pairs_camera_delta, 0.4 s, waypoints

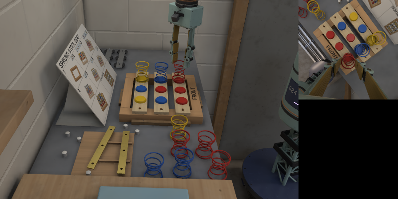R 138 -175 1307, -4 85 53, -69 -41 60, 59. Base. Camera 1575, 2 -84 -55

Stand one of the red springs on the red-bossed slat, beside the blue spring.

position x=+0 y=+7 z=+4 grip=-4 | base forward=+0 left=+0 turn_left=+0.0
